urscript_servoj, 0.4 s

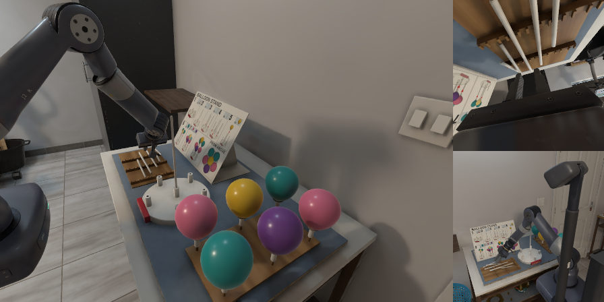R joints -21 58 82 68 45 59, 514 337 918, 0 71 -71, -100 0 0, 26. Torso joints 578. Base. Camera 321 -549 1340, 50 74 -45, 84 -54 5
servoj([-0.3750, 1.0085, 1.4279, 1.1915, 0.7872, 1.0236])
rq_move(196)
set_torso([0.578])
set_base([0.000, 0.000, 0.0000])

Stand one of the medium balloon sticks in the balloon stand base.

servoj([-0.4036, 1.0528, 1.3961, 1.2189, 0.7689, 1.0191])
rq_move(208)
set_base([0.000, 0.000, 0.0007])
